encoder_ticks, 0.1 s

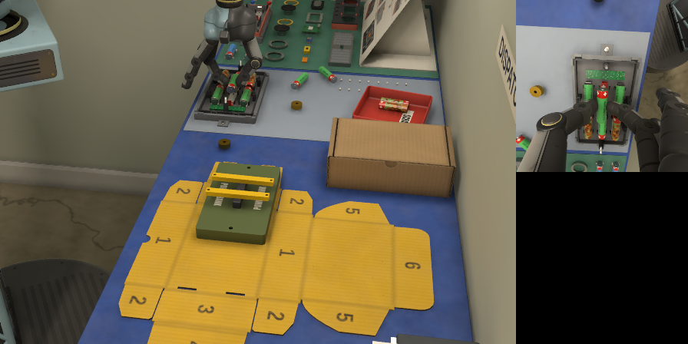R joints 45 47 52 129 -68 39 -89, 554 -19 887, 1 -1 -100, -84 55 -1, 11, tips 0 -18 175, 30 100 175, 0 16 177, -30 100 175. Torso joints 552. Base. Camera 18 -1348 1610, 34 75 -57, 91 -41 0
2562,2584,2639,3514,1277,2494,1037,11,0,-18,175,30,100,175,0,16,177,-30,100,175,552,0,0,2048

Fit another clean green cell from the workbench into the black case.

2559,2585,2636,3515,1273,2492,1041,0,0,-1,167,30,99,175,0,-11,164,-30,100,175,552,0,0,2048
